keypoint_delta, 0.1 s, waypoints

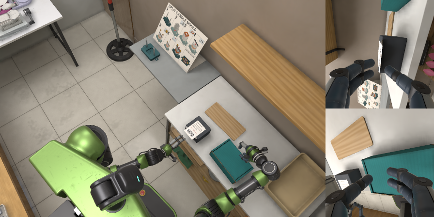R 450 1309 385, -16 91 38, 39 42 -82, 26, tips 0 -22 145, 12 21 147, -12 21 147. L 124 1391 480, 79 6 61, -5 100 -3, 18, tips 0 18 146, 12 -18 147, -12 -18 147. Base. Camera 2271, 1 90 44, 100 -1 0

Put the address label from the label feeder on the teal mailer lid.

R500501500498498504502502496t500500500i500501499m500500500 L512502509500493499499504499t500497500i500502500m500504500 B501500500
